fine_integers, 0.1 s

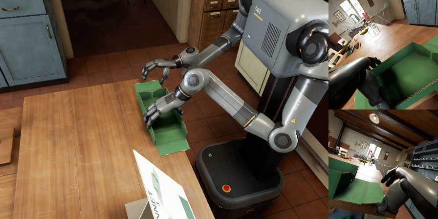R 494 -216 21, 62 22 -76, 79 -23 57, 60, tips 17 8 124, 27 84 124, 6 85 124, -16 85 121. L 511 47 43, -1 -9 -100, -100 -2 1, 96, tips 17 26 116, 30 -118 116, 6 -117 119, -19 -116 116. Base. Camera 733 749 799, -22 -68 -70, -96 27 3
49350,-21582,2121,20801,17724,9552,5958,1666,850,12359,2699,8446,12444,560,8470,12442,-1598,8474,12071,51127,4739,4263,21955,-21466,877,9600,1655,2601,11590,3041,-11791,11573,560,-11662,11850,-1894,-11629,11582,0,0,0

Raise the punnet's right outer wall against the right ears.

49371,-21389,4109,20810,17716,9540,5908,1689,926,12348,2669,8426,12445,560,8416,12447,-1579,8467,12072,51055,4758,3895,21904,-21352,737,9600,1632,1415,12096,3345,-11400,11773,460,-10980,12077,-2198,-10858,11840,-11,0,-2
